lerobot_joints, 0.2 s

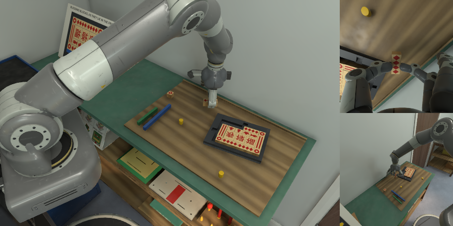R joints 4 60 30 81 -48 54 -35, 689 174 79, 3 4 -100, 56 83 5, 16, tips 0 -21 158, 30 108 169, 0 18 160, -30 108 169. Torso joints 838. Camera 123 -485 805, 36 64 -68, 87 -49 0
{"j1.pos": 4.3, "j2.pos": 59.6, "j3.pos": 29.7, "j4.pos": 80.8, "j5.pos": -47.6, "j6.pos": 53.6, "j7.pos": -34.9, "grip.pos": 11, "thumb_x.pos": 0.0, "thumb_y.pos": -21.4, "thumb_z.pos": 158.0, "index_x.pos": 30.3, "index_y.pos": 108.0, "index_z.pos": 169.1, "middle_x.pos": 0.0, "middle_y.pos": 17.9, "middle_z.pos": 160.1, "ring_x.pos": -30.3, "ring_y.pos": 108.3, "ring_z.pos": 168.6, "t1.pos": 838.2}

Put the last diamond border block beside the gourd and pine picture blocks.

{"j1.pos": 8.2, "j2.pos": 59.0, "j3.pos": 27.9, "j4.pos": 81.2, "j5.pos": -45.6, "j6.pos": 52.6, "j7.pos": -32.4, "grip.pos": 1, "thumb_x.pos": 0.0, "thumb_y.pos": -20.1, "thumb_z.pos": 156.3, "index_x.pos": 30.3, "index_y.pos": 107.9, "index_z.pos": 169.2, "middle_x.pos": 0.0, "middle_y.pos": 14.4, "middle_z.pos": 159.2, "ring_x.pos": -30.3, "ring_y.pos": 107.9, "ring_z.pos": 168.9, "t1.pos": 838.3}
